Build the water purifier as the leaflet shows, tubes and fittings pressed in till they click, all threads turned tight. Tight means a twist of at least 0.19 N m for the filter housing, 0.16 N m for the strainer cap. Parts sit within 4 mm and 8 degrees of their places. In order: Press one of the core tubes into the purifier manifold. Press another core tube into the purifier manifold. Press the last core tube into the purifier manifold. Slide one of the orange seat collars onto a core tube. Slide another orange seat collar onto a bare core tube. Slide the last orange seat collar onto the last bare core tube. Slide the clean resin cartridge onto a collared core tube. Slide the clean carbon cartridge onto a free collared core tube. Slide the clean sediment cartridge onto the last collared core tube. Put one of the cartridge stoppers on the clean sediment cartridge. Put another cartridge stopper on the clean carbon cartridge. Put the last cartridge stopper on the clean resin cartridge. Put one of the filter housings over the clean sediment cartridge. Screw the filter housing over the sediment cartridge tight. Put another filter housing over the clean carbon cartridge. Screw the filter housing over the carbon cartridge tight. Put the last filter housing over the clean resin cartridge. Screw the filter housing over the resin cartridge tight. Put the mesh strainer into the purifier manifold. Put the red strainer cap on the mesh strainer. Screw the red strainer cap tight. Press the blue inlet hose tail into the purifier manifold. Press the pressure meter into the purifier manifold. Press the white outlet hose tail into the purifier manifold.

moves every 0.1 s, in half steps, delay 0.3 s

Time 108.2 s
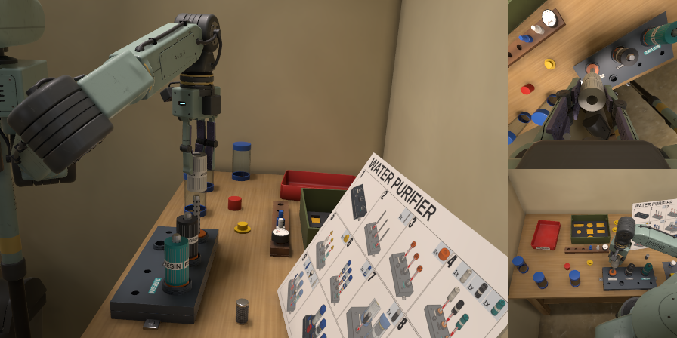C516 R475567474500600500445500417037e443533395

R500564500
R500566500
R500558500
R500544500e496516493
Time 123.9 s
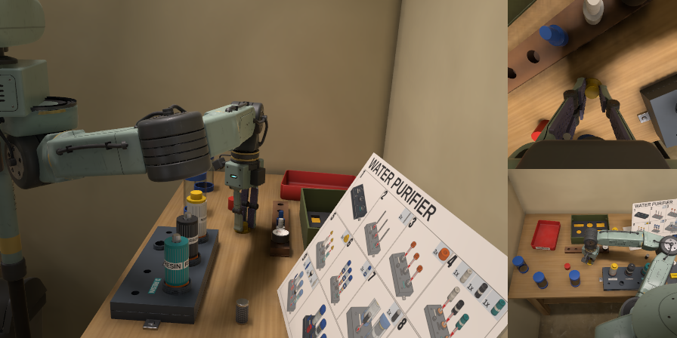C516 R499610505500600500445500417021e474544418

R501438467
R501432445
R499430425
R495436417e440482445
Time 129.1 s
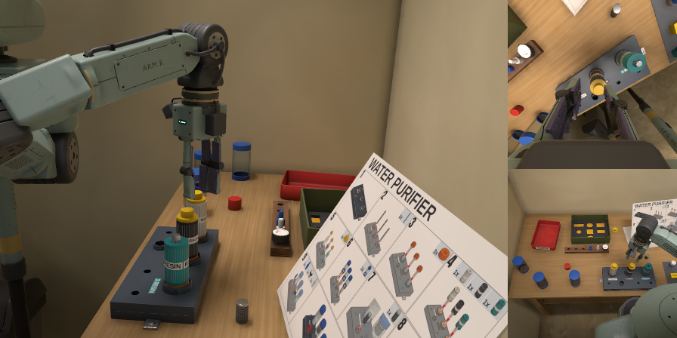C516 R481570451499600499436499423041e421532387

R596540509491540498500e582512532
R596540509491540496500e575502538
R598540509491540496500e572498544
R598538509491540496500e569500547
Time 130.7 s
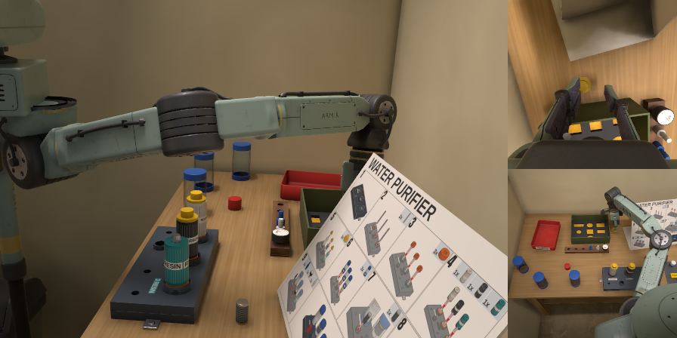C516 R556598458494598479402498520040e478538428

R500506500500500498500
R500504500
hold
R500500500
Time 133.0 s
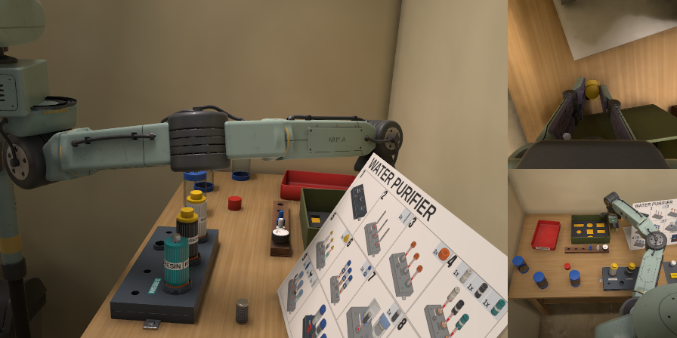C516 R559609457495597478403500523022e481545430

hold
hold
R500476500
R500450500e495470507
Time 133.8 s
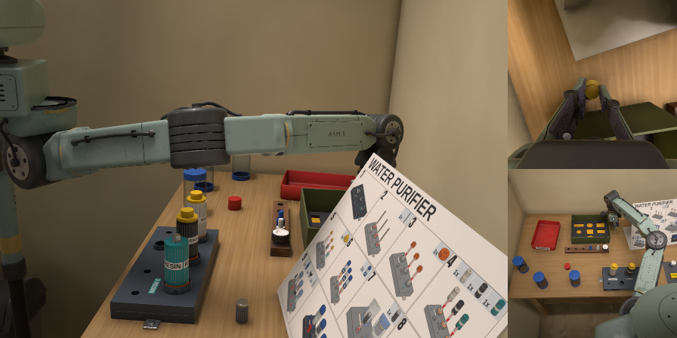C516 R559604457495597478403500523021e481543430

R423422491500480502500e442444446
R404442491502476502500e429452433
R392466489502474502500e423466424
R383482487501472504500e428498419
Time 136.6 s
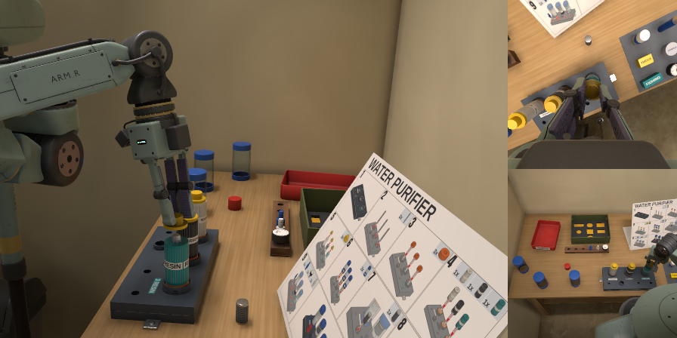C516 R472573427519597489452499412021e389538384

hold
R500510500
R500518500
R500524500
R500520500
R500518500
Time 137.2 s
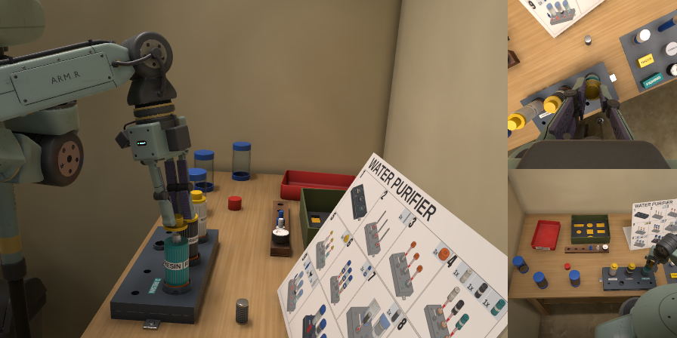C516 R472574427519597489452500412021e389538384

R500514500
R500510500
hold
hold
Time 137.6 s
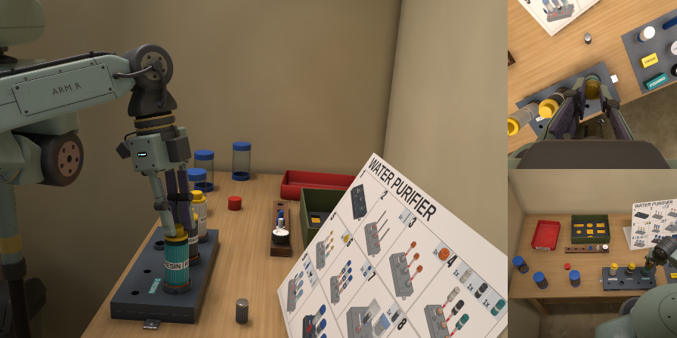C516 R472579427519597489452500412021e388541383

hold
R500500500500498500516
hold
R500500500500500500500
hold
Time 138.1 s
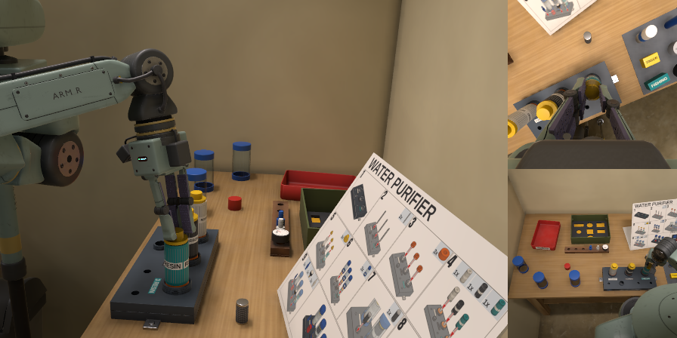C516 R472580427519597489452500412021e388541383

hold
hold
hold
hold
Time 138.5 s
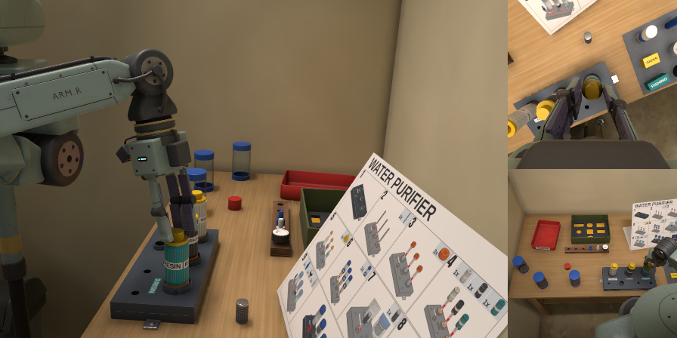C516 R472580427520597489452500412038e388542383

R498476502
R500454510500496500500
R504446540498486502500e535456509
R511454573497474505539e562446512
R514474597493464507500e586448513
R515494613494458509500e604452518
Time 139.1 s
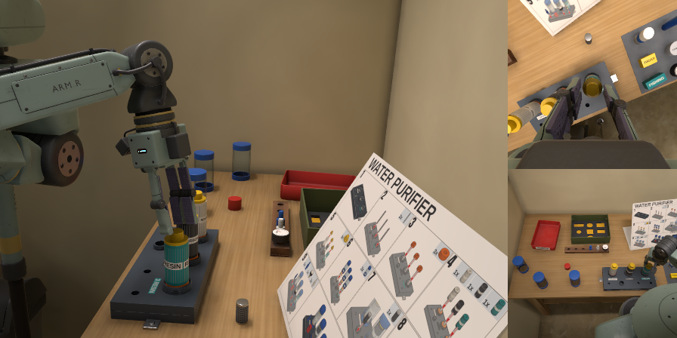C516 R472575428520597489453500412038e389540383

R514506618496458509500e624474520
R514506618498458509500e635490524
R516506617497458507500e638490537
R515506615495458507500e645498550
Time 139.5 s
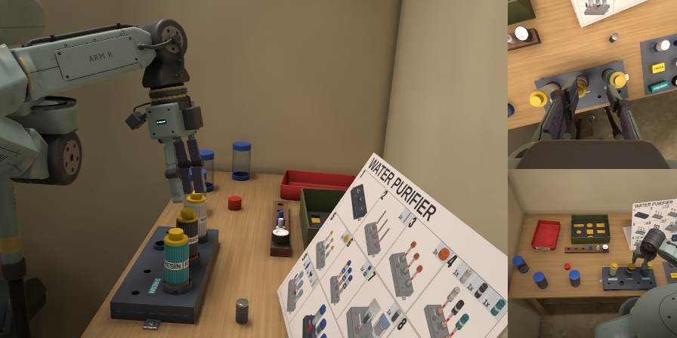C516 R475569449517598490478493403057e412527387

R514506620497456507500e641500563
R516506617497458507500e619486574
R515506615497458507500e603478583
R514504618499458506500e598486590
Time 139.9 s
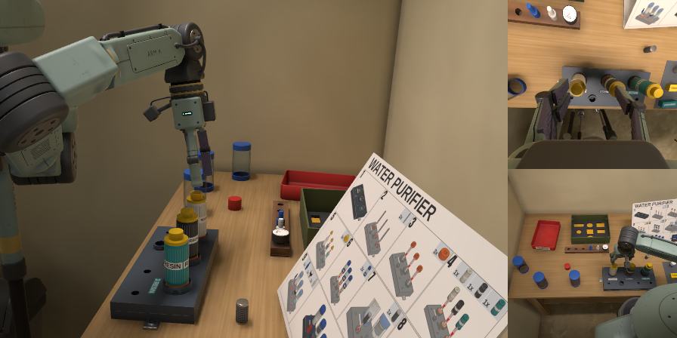C516 R477570470515598491505490401077e434526394

R515504615499458506500e605516595
R515506615499456506500e600524602
R516508619499456506500
R516506619499456504500
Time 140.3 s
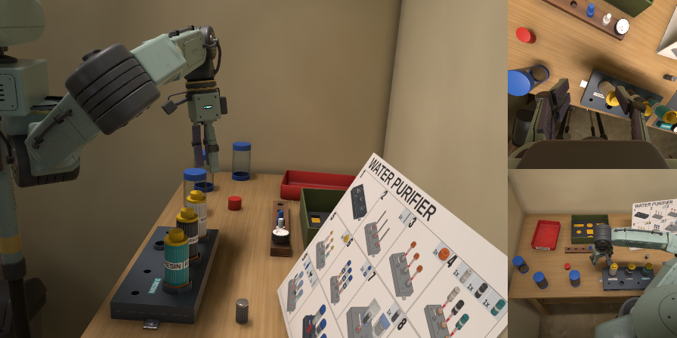C516 R480571495512599492535489407077e458523411

R515504615499458504500
R516504617501456504500e545508609
R515506615501458506500e535510603
R515506615501458504500e528512609
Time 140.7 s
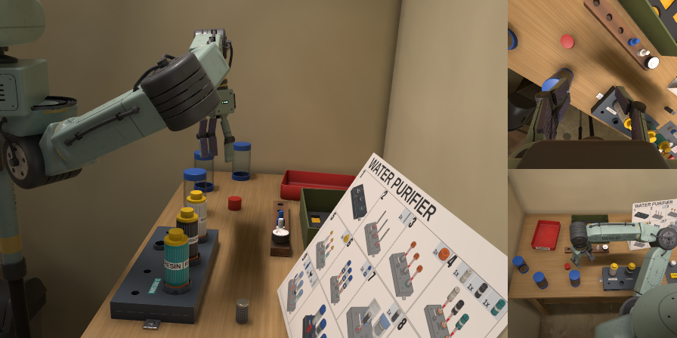C516 R484572519509599494562490422077e476526433

R518506617501456504500e523516612
R518506617503456504500e514516609
R518504617503458504500
R518504617503458504500
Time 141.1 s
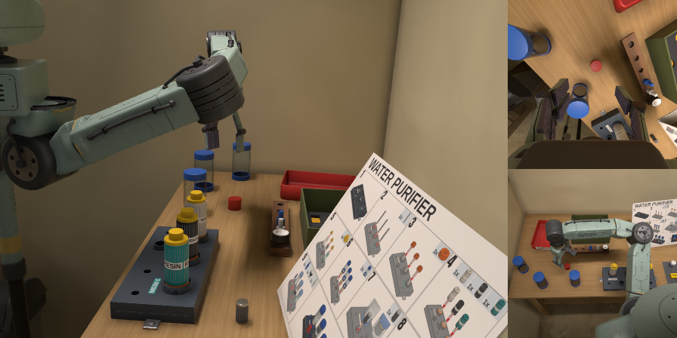C516 R487574546506600495585493448077e485529463

R518506617503456504500e490516610
R518508617503456504500e478506611
R518506617502456502500e469510610
R517506615504458501500e464516613
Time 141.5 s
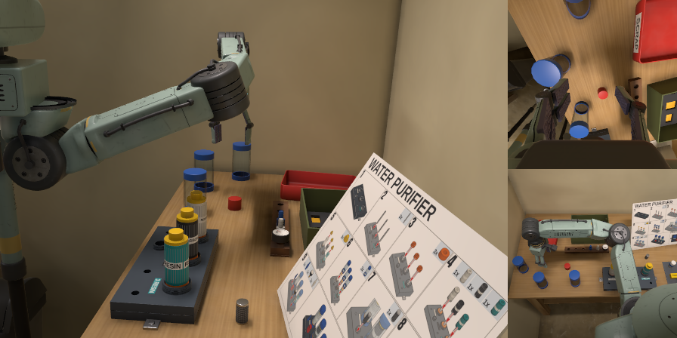C516 R490574570503600497597497476077e486533486

R516510601504464501500e461520602
R516514578504472501500e463516581
R513514553504480499500
R511514533504488499500
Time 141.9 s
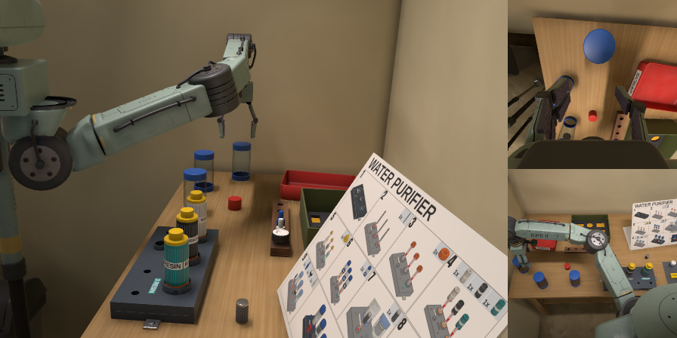C516 R493576594500600498600500506077e478536510

R508512517502494498500
R506510507
R502506502
R502502500502500500500
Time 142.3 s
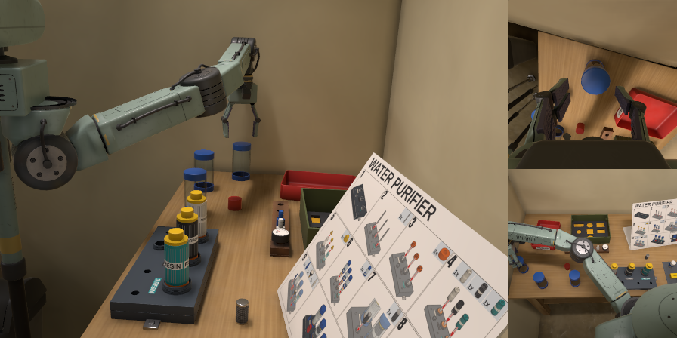C516 R494579604499600500598501519077e473538519

hold
hold
hold
R502516500
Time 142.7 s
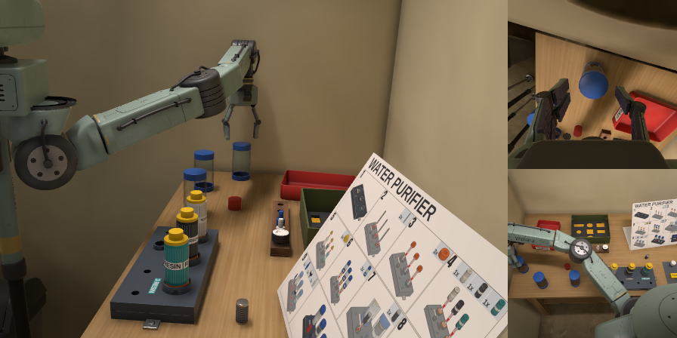C516 R495580604500600500598500520077e474539519

R504532501
R504540501
R502538500
R500530500
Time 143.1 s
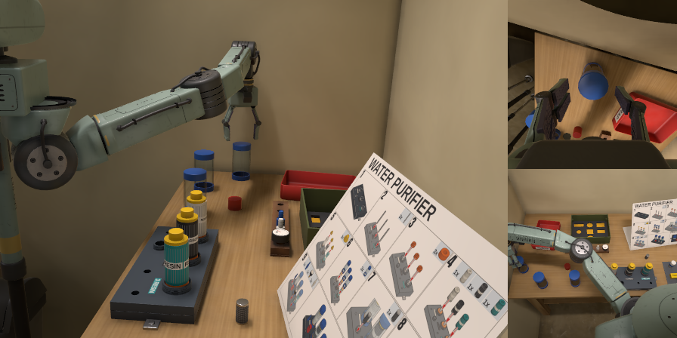C516 R495583604500600500598500520077e475540518

R500522500
hold
R500504500
hold
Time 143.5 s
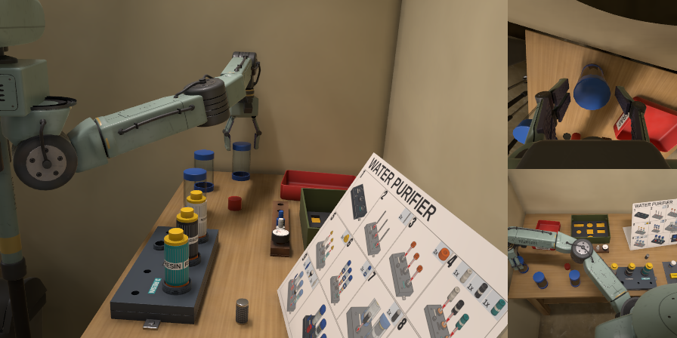C516 R495589604500600500598500520077e476543517

R500500500500500500460
R500500500500500500460
R500500500500500500460
R500500500500500500460
R500500500500500500460
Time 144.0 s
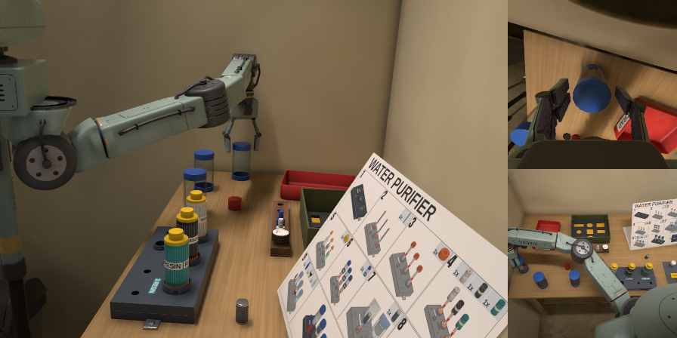C516 R495590604500600500598500520073e476544517

R500500500500500500490
R500500500500500500490
R500500500500500500490
hold
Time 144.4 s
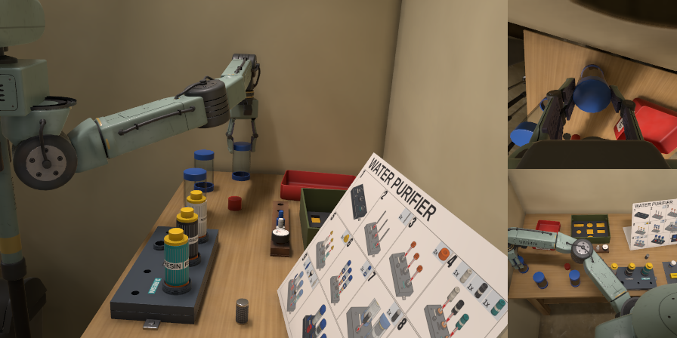C516 R495590604500600500598500520056e476544517

hold
hold
hold
R499478494500496500500
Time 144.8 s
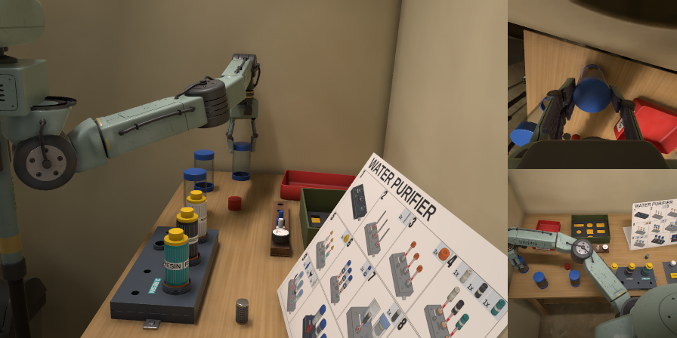C516 R495590604500600500598500520056e476544517

R499456484500490500500e500472490
R501442453500474500500e516462458
R501446422500458500500
R500452402500448502500
R499460394498442502500
R500464390498440502500e530486396
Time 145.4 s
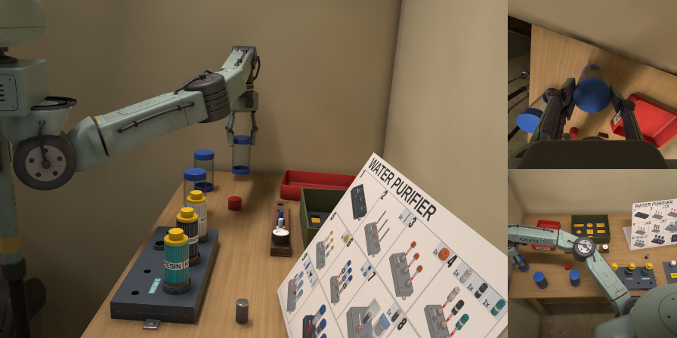C516 R495583600501600500596499528055e477540513

R500464388498440500500e524486395
R496464391498442500500e517490401
R494464389498442502500e513496402
R492466391498444502500e505494403
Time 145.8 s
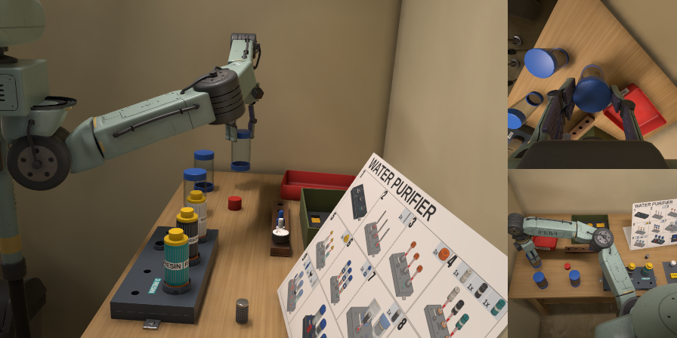C516 R495574579501600501578499563055e485536492

R489466388498444500500e493478397
R486468391498446500500e488480398
R482468391498446502500e484490403
R482468389498446502500e475484399
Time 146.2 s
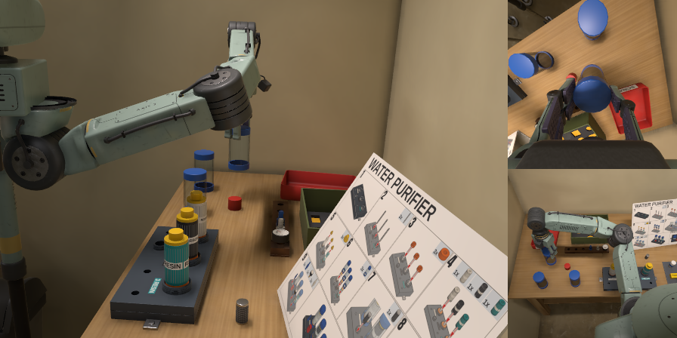C516 R494567557501600501546499589055e488534471

R480470390498450500500e472490402
R475468389498450500500e464488401
R476472391498452502500e456488403
R474472391498452502500e443480401
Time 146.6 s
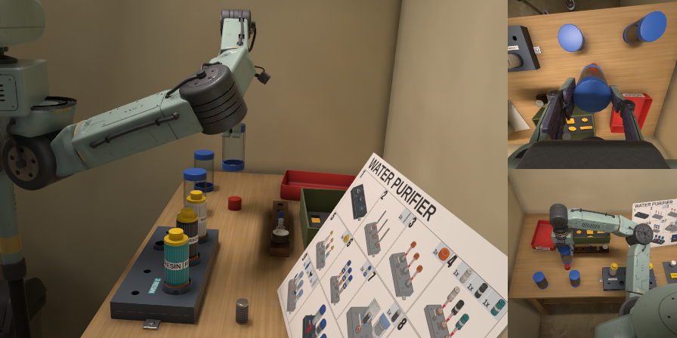C516 R491561535500600501510499599055e484531450

R472470391498452500500e444492407
R472470391498454500500e435492409
R472472391498454502500e422488410
R472476391498454502500e417490413
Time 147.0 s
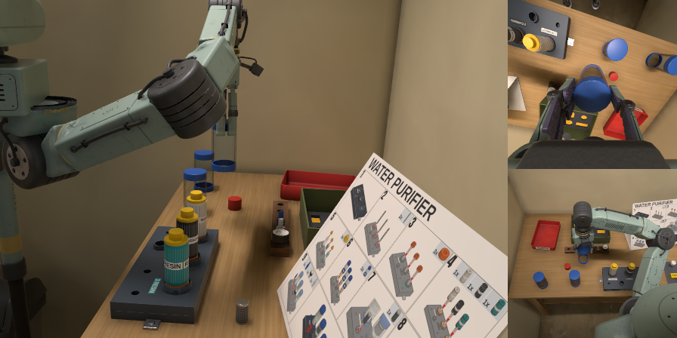C516 R485554510501600501472500596055e472528424

R473480397498456500500e427506423
R478492411498462500500e446526437
R481506428498470502500e457528451
R489516455498480502500e467518466
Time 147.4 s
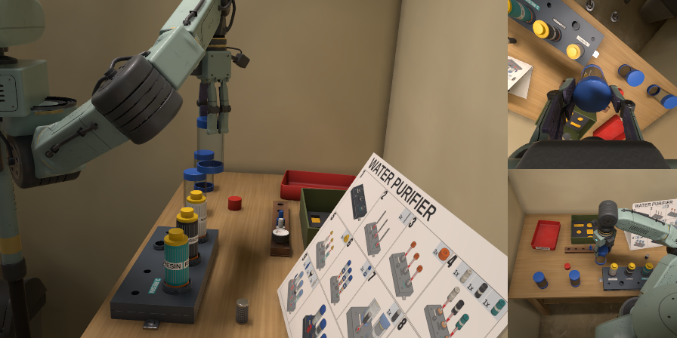C516 R479549488501600500443500582055e456528407

R493520477500488500500e471506477
R498518492e477496486
R500512498e480490492
hold
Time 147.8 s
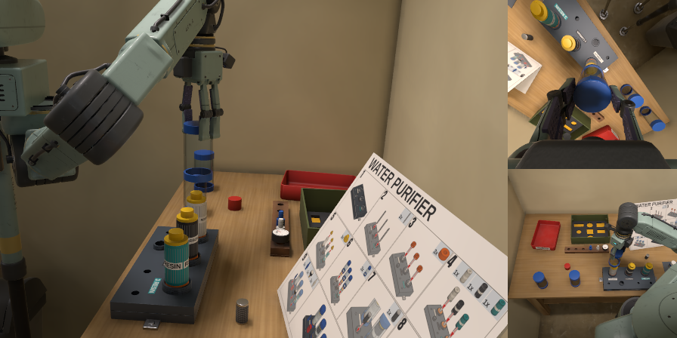C516 R475550475500600500428500569055e449532399

hold
hold
hold
R500500500
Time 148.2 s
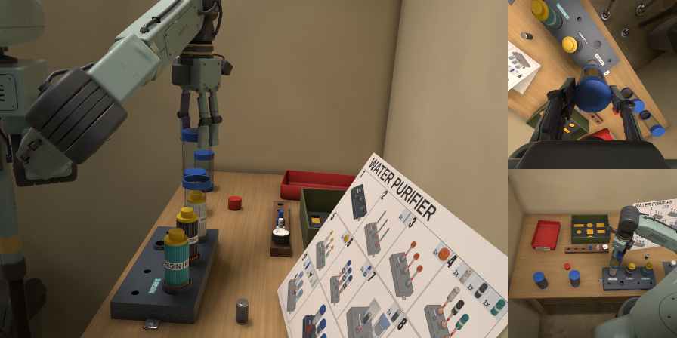C516 R475552474500600500427500569056e446530398

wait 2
R502510498
R502522498
R502530498500500502500
R500534500e498514492
R500550500e498522490
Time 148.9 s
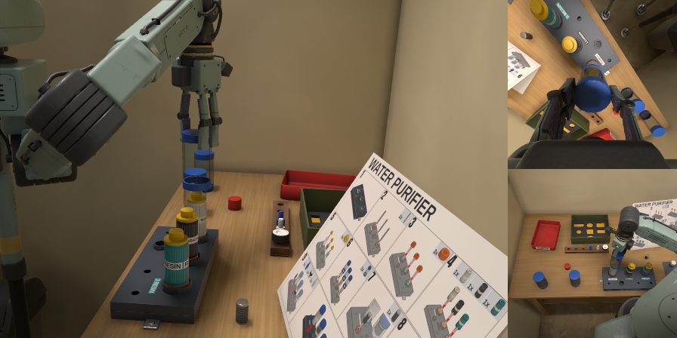C516 R475555474500600500427500569055e447532397

R500564500e497532486
R500570500e491526486
R500564500e477502486
R498550500e478494490
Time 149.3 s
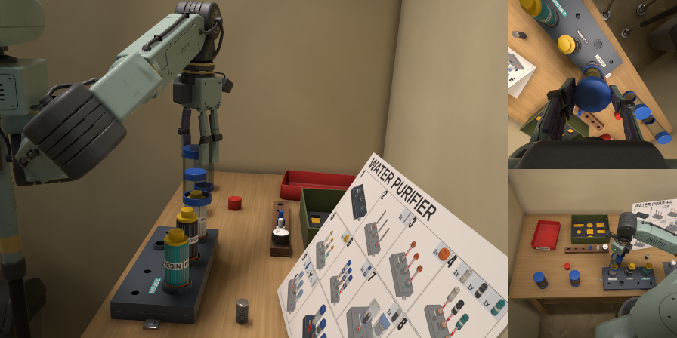C516 R475563474499600500427499569056e447535396

R498532500e488502492
R500518500e497508496
R500512498
hold
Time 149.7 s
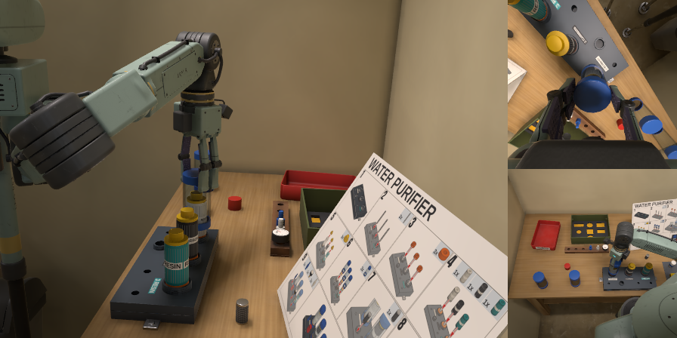C516 R475575474499600500427499569056e443537393

R500500500
hold
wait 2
R500506500
R500512500
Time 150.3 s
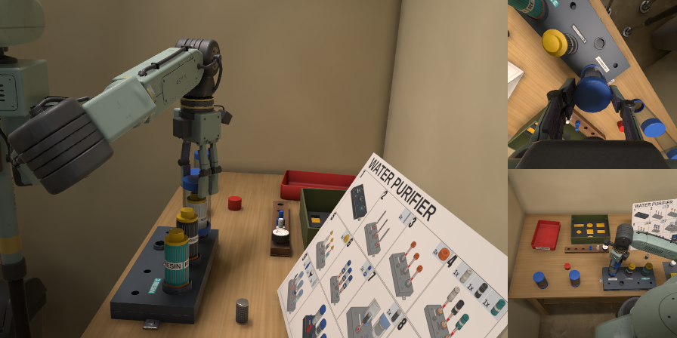C516 R475577474499600500427499569056e443539393

R500516500
R500514500
hold
hold
hold
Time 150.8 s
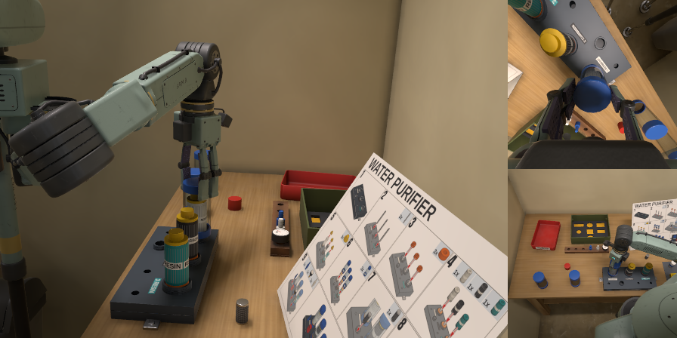C516 R475579474499600500427499569055e443540392

R502502500500528500500e488480500
R502502500500558500500
R502502500500586500500e466446503
R502502500498606500500
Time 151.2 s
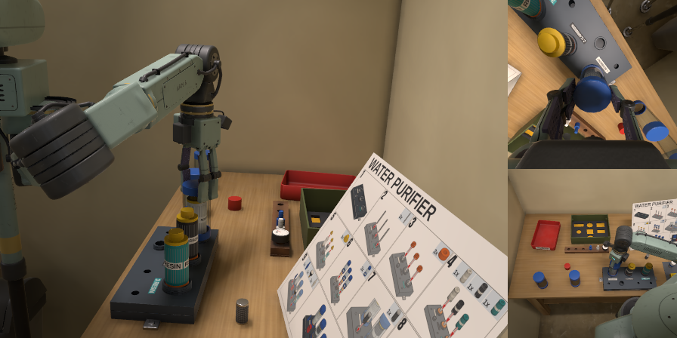C516 R475580474499600500432499573056e443539392

R502502498498616500500e476462505
R502502498498616500500e494492501
R502504498498618500500e502502500
R502504498498616500500e500496502
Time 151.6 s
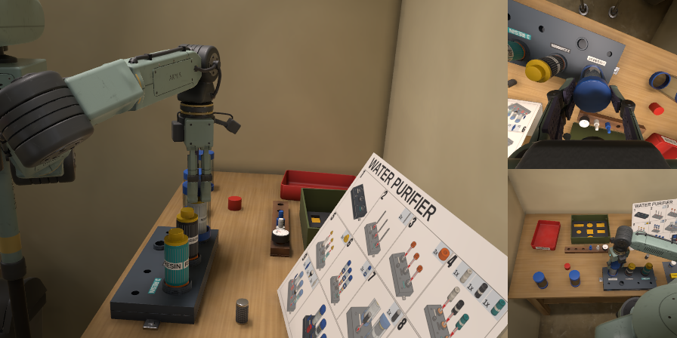C516 R475580474500600500494500600056e437530393

R502504498498618502500e498496500
R502504498498618502500e502502500
R502504498498618502500e504504499
R502504498498620502500e502500500
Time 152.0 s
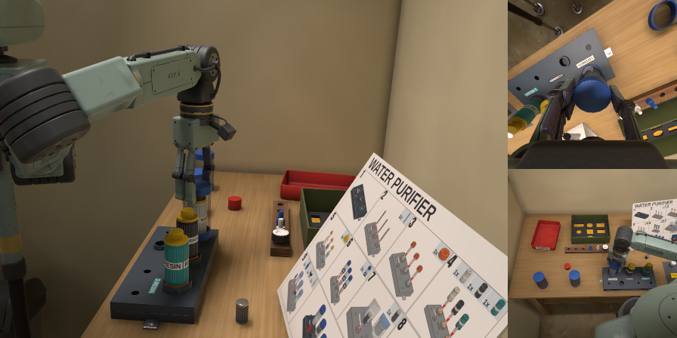C516 R475580474500600500562500579055e437530393

R502504498498616502500e498496498
R500504498498616502500e502502500
R500504498500618502500e504506499
R500504498500618502500e500502500
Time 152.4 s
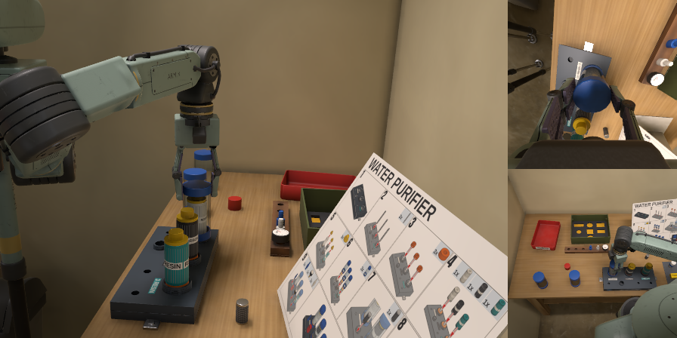C516 R475580474500600501600500507055e436530393

R500504498500620502500e498498500
R500504498500620502500e502504500
R500504498500618502500e504506497
R500504498500618502500e500502498
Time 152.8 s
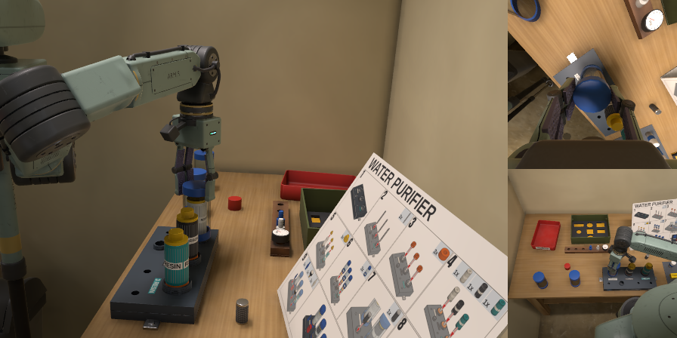C516 R475580474501600500565500424055e436529393

R500504498502616502500e498502500
R500504498502618502500e500506498
R500504498502616502500e502508498
R500504498502618502500e498504498
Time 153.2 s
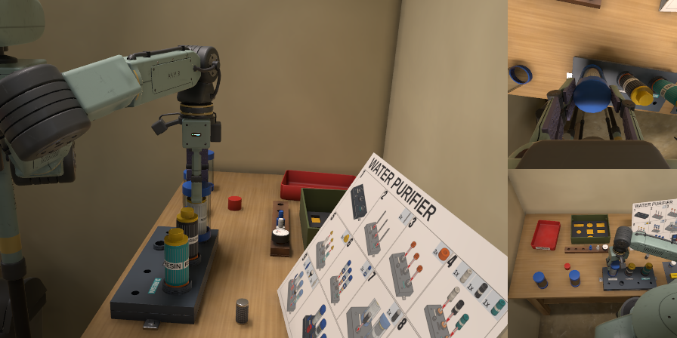C516 R475580474501600499498499400055e436529393

R500504500502618502500e496500499
R500504500502614500500e499508496
R500504500502600500500e496500499
R500504500502576500500
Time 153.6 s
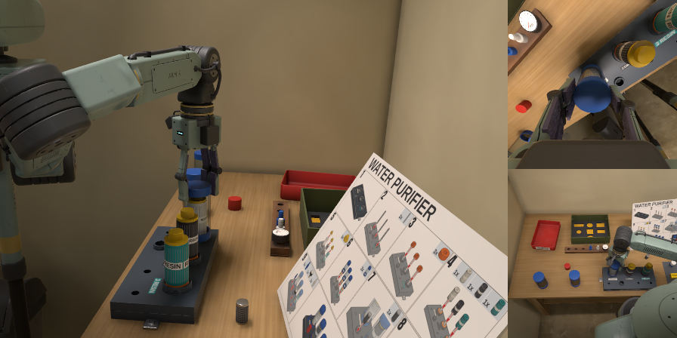C516 R475580474500600499426499433056e436529393

R500502500500546500500
hold
hold
hold
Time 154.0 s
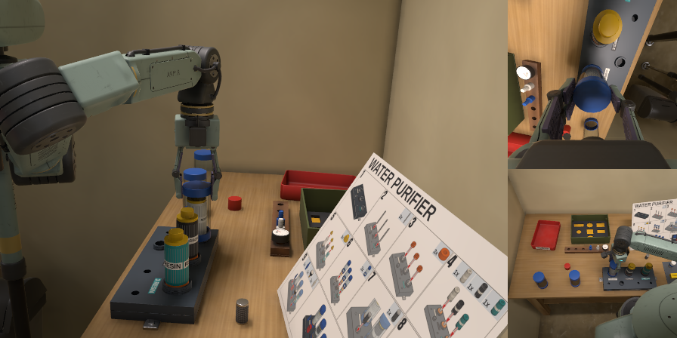C516 R475580474500600500400499490055e435527394

R502504500500500500512
hold
hold
R500500500
hold
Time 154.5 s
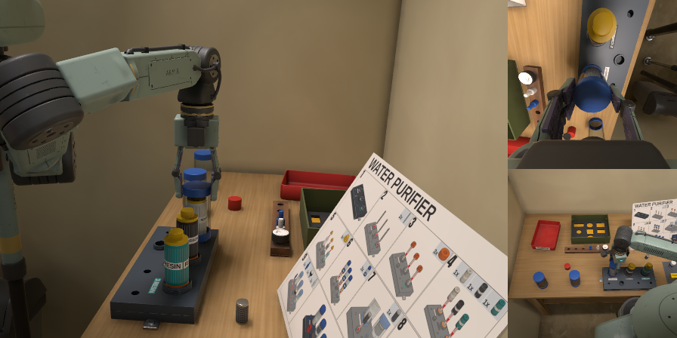C516 R475580474499600500400499494056e434526394

hold
R500500500500486500500
R500500500500460500500
R500500500500428500500
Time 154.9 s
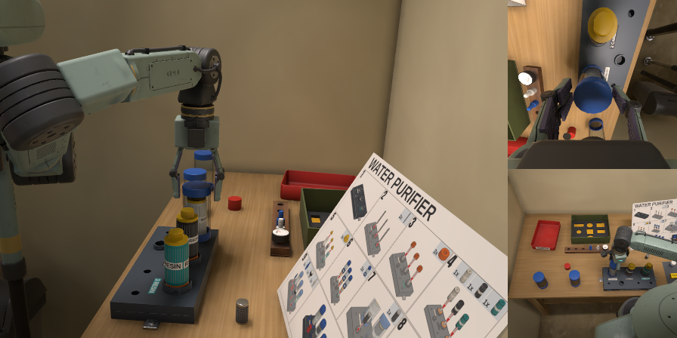C516 R476581474499600500400499494068e435526394

R500500500502404500500
R500500500502388500500e538564494
R500500500500386500500e520530500
R500500500498384498500e504502501
